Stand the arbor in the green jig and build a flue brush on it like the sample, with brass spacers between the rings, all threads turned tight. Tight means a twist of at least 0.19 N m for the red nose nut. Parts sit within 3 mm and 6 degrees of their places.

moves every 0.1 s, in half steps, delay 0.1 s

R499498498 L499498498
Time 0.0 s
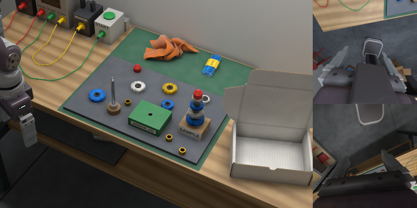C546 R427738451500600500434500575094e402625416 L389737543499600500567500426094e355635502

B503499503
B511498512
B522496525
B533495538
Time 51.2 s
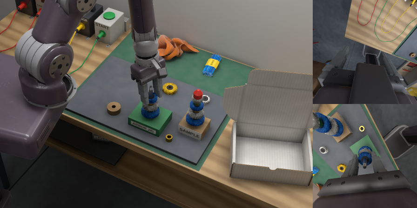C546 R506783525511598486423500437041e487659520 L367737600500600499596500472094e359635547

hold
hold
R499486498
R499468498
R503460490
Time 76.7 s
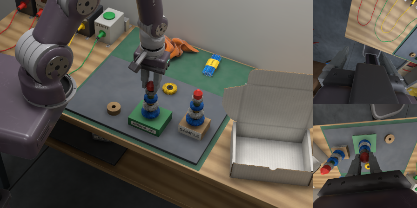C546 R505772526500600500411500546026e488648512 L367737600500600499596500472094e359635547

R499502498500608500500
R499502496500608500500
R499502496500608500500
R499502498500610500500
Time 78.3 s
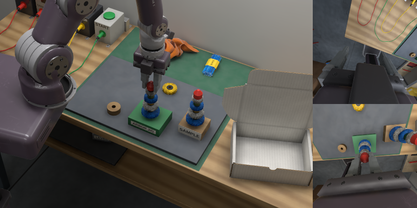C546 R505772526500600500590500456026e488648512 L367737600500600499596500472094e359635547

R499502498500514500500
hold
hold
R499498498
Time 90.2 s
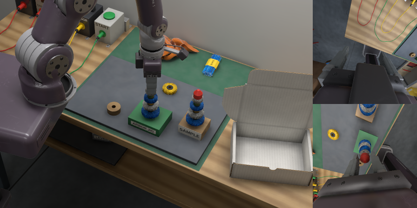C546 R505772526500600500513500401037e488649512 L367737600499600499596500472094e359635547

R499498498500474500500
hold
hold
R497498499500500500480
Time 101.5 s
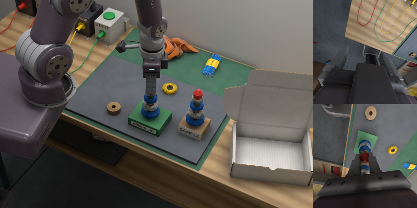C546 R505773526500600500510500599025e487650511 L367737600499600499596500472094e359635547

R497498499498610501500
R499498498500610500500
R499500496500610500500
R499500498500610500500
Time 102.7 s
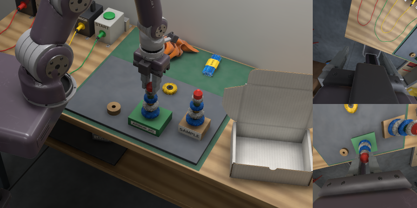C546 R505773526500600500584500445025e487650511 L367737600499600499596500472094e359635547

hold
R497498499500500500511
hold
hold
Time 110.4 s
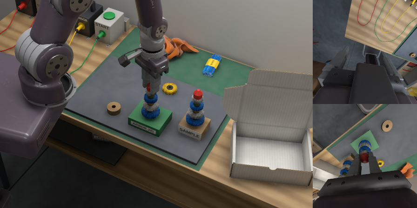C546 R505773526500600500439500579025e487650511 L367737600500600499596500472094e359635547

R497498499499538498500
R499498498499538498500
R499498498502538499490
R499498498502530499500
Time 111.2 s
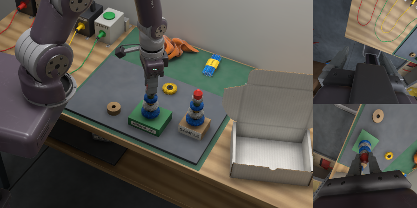C546 R505773526500600500476500597025e487650511 L367737600500600499596500472094e359635547

hold
hold
hold
R499498498500512500500
R499498498500522500500
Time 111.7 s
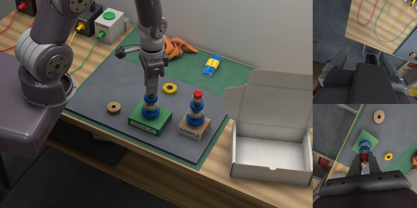C546 R505773526500600500473500596025e487650511 L367737600500600499596500472094e359635547

R499498498500526500500
R499498498500526500500
R499498498500496500500
hold
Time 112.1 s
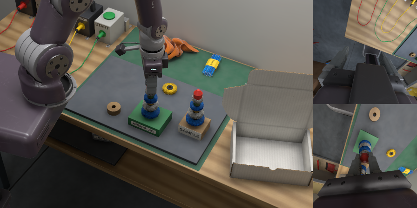C546 R505773526500600500488500599025e487650511 L367737600500600499596500472094e359635547

R499498498500492500500
hold
hold
R499498498500488500500
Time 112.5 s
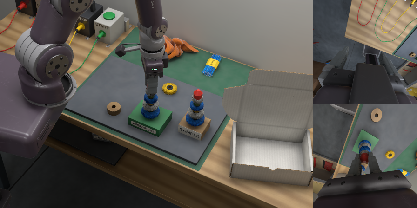C546 R505773526500600500481500598025e487650511 L367737600500600499596500472094e359635547

R499498498500478500500
R497498499500484500500
hold
hold
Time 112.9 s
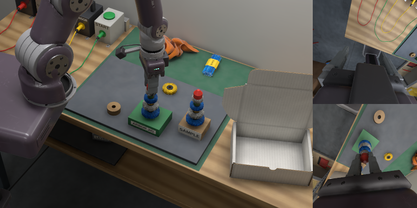C546 R505773526500600500471500596025e487650511 L367737600499600499596500472094e359635547

hold
R499498498500500500536
hold
hold
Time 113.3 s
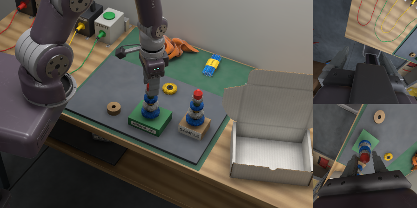C546 R505773526500600500471500596059e487650511 L367737600500600499596500472094e359635547

hold
R497490499
R497476499
R497458499
R496438499
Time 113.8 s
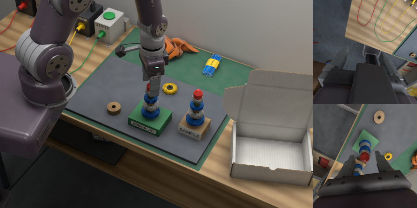C546 R505771526500600500471500596061e486648510 L367737600499600499596500472094e359635547

R485428501500496500500
R469430502500490500500
R451438506500486500500
R438450509500482500500
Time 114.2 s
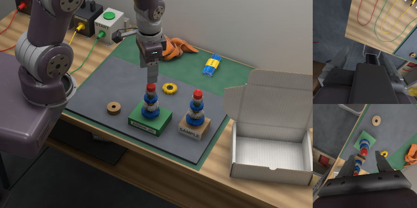C546 R502757526501600500468500595061e477638505 L367737600499600499596500472094e359635547

R434462506501480502500
R439474502501482502500
R453486499501486502500
R468494499498490501500
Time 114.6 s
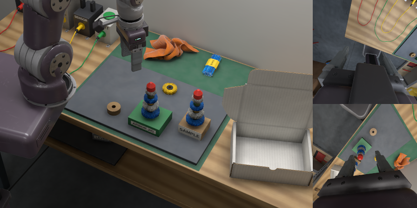C546 R489749528501600500456500590061e466631502 L367737600500600499596500472094e359635547

R482496498500494500500
hold
hold
R499500498
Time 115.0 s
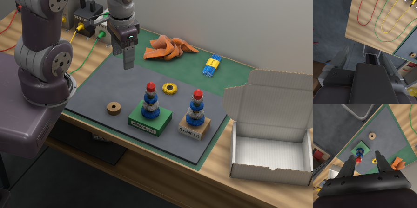C546 R485748528501600500452500588061e463630501 L367737600500600499596500472094e359635547

hold
hold
hold
hold
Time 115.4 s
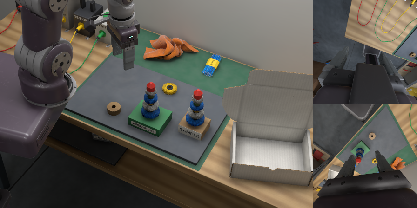C546 R485748528501600500452500588061e463630501 L367737600500600499596500472094e359635547

hold
hold
hold
hold
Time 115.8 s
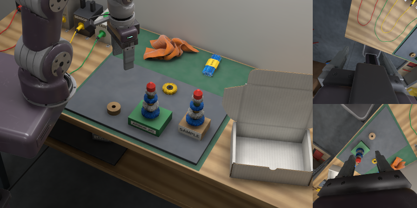C546 R485748528501600500452500588061e463630501 L367737600500600499596500472094e359635547

done
